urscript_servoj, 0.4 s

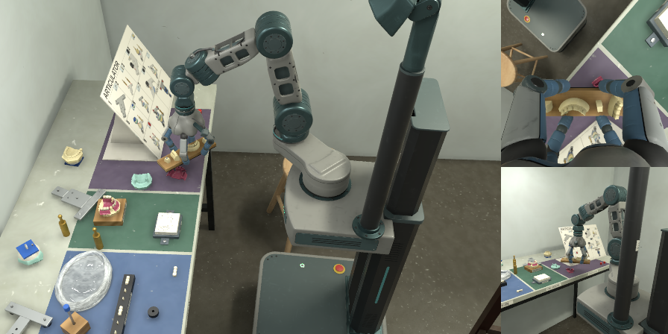R joints 46 -53 7 121 0 52 7, 490 -75 93, 0 0 -100, 100 1 0, 72, tips 0 -47 156, 46 0 157, 0 45 157, -44 0 157. Torso joints 584. Base. Camera 191 1115 1221, 6 -71 -70, -99 -10 2
servoj([0.7944, -0.9260, 0.1236, 2.1034, -0.0065, 0.9151, 0.1295])
rq_move(140)
set_thumb([0.000, -0.047, 0.156])
set_index([0.046, 0.000, 0.157])
set_middle([0.000, 0.045, 0.157])
set_ring([-0.044, 0.000, 0.157])
set_torso([0.584])
set_base([0.000, 0.000, 0.0000])

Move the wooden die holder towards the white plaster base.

servoj([0.9479, -0.9047, 0.2013, 2.0786, 0.0019, 0.8638, -0.4966])
rq_move(163)
set_thumb([0.000, -0.027, 0.151])
set_index([0.011, 0.003, 0.144])
set_middle([0.001, 0.011, 0.144])
set_ring([-0.012, 0.003, 0.146])
